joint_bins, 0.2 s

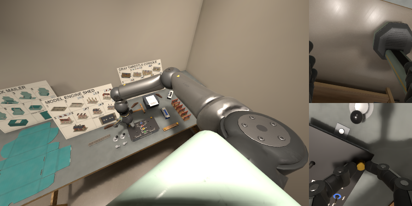R joints 78 21 -102 83 -73 -10 131, 533 -105 57, 1 -2 -100, 93 36 0, 10, tips 0 -14 145, 23 102 129, 0 14 147, -23 102 129. L joints 13 146 -25 128 -48 38 -147, 317 484 384, 0 0 -100, 0 -100 0, 126, tips 0 76 145, 23 -74 147, 0 -74 147, -23 -74 147. Torso joints 865. Base. Head -34 49. Camera 119 -43 739, 54 -37 -75, -57 -82 0

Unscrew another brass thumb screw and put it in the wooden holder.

135 126 116 128 136 137 52 0 128 131 126 128 125 130 128 123 126 128 125 130 128 128 128 128 128 128 128 255 128 128 128 128 128 128 128 128 128 128 128 128 128 128 128 128 128 128
